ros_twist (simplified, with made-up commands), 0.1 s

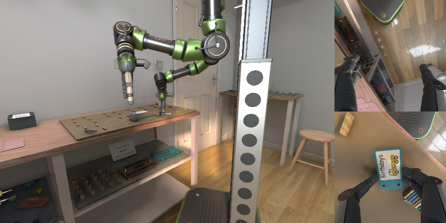R 407 -159 31, 0 0 -100, -22 98 0, 51, tips 0 -34 145, 12 33 147, -12 33 146. L 321 392 213, 0 0 -100, -58 82 0, 126, tips 0 75 145, 12 -74 147, -12 -74 147. Base. Camera -19 923 295, 33 -92 -22, -94 -34 -3

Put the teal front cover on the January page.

right_twist: {linear: {x: 0.005, y: 0.002, z: 0.006}, angular: {x: 0.00, y: 0.00, z: 0.00}}
right_gripper: {position: 0.051}
right_thumb: {thumb_x: 0.000, thumb_y: 0.000, thumb_z: 0.000}
right_index: {index_x: 0.000, index_y: 0.000, index_z: 0.000}
right_middle: {middle_x: 0.000, middle_y: 0.000, middle_z: 0.000}
left_twist: {linear: {x: 0.000, y: 0.000, z: 0.000}, angular: {x: 0.00, y: 0.00, z: 0.00}}
left_gripper: {position: 0.126}
left_thumb: {thumb_x: 0.000, thumb_y: 0.000, thumb_z: 0.000}
left_index: {index_x: 0.000, index_y: 0.000, index_z: 0.000}
left_middle: {middle_x: 0.000, middle_y: 0.000, middle_z: 0.000}
cmd_vel: {linear: {x: 0.000, y: 0.000}, angular: {z: 0.00}}
